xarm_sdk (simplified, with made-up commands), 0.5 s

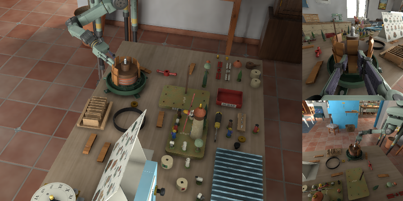R 793 -175 122, 84 47 -26, 48 -87 -1, 27. Base. Camera 2390 -493 1251, -71 24 -66, 31 95 2
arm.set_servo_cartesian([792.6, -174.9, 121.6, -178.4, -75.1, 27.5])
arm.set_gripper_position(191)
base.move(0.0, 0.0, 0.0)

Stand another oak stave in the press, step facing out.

arm.set_servo_cartesian([792.5, -174.9, 110.8, -178.5, -75.1, 27.6])
arm.set_gripper_position(122)
base.move(0.0, 0.1, 0.0)
